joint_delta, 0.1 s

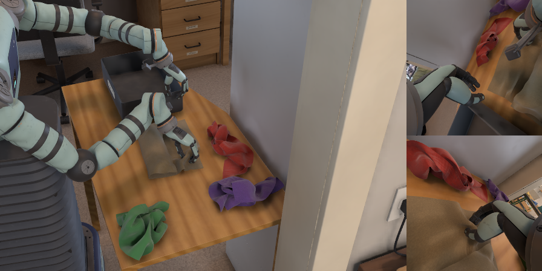R joints 41 10 -29 81 28 -117 112, 562 -135 811, 2 -1 -100, 77 -64 2, 17, tips 14 27 103, 18 56 104, 4 59 104. L joints 66 34 -52 88 77 -95 71, 560 67 912, -16 5 -99, -94 29 17, 15, tips 13 -26 104, 18 -53 105, 3 -53 105. Torso joints 255. Base. Camera 367 -1332 1877, 16 76 -63, 98 -20 0

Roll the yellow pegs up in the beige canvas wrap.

R497499497501498501502508t499493501i500504501m500501501 Lt500500500i500500500m500500500
